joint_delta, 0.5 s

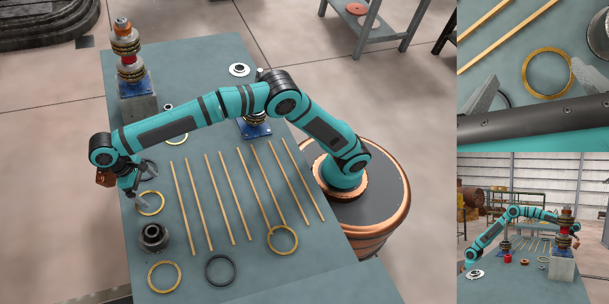R joints 0 37 66 12 104 24, 903 48 58, -46 20 -87, 40 92 0, 110. Camera 890 746 1111, -22 -58 -79, -95 30 4

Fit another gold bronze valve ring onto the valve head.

R488516489505491506500
